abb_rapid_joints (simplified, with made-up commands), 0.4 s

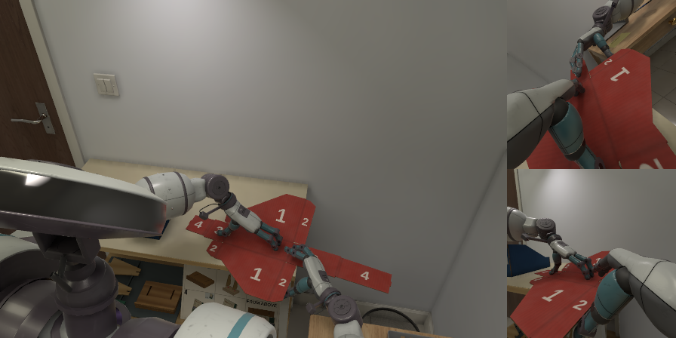R joints 17 30 -18 94 99 -29 -34, 649 -128 832, 22 76 -62, 86 16 49, 119, tips 21 -14 152, 30 130 154, 6 130 154. L joints 70 30 -74 73 94 -55 -59, 734 40 816, 5 -1 -100, -5 100 -1, 119, tips 21 45 129, 30 -159 131, 6 -162 130. Torso joints 542. Base. Camera -170 -314 1913, 74 27 -62, 34 -94 0
T_ROB_R: MoveAbsJ [16.9,30.3,-17.8,94.4,99.3,-29.5,-33.5], v10, fine, tool0;
T_ROB_R: g_MoveTo 119.0;
T_ROB_R: Set_thumb [21.3,-13.5,151.8];
T_ROB_R: Set_index [29.9,129.7,153.6];
T_ROB_R: Set_middle [5.8,130.4,154.5];
T_ROB_L: MoveAbsJ [70.0,29.8,-74.1,72.7,93.6,-54.6,-59.2], v10, fine, tool0;
T_ROB_L: g_MoveTo 119.0;
T_ROB_L: Set_thumb [21.3,45.2,129.4];
T_ROB_L: Set_index [30.3,-159.4,130.6];
T_ROB_L: Set_middle [5.9,-162.4,130.4];
Set_torso [541.5];
Set_base [0.0,0.0,0.0];

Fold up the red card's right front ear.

T_ROB_R: MoveAbsJ [14.8,31.5,-17.6,105.1,65.2,-23.1,3.1], v150, fine, tool0;
T_ROB_R: Set_thumb [21.1,-12.8,152.4];
T_ROB_R: Set_index [30.0,129.5,153.6];
T_ROB_R: Set_middle [5.7,130.2,154.5];
T_ROB_L: MoveAbsJ [70.4,27.4,-74.5,67.7,95.9,-58.9,-60.0], v50, fine, tool0;
T_ROB_L: Set_thumb [23.9,43.2,131.3];
T_ROB_L: Set_index [29.9,-159.6,130.5];
T_ROB_L: Set_middle [5.9,-154.4,136.4];
Set_base [-0.1,0.0,0.0];
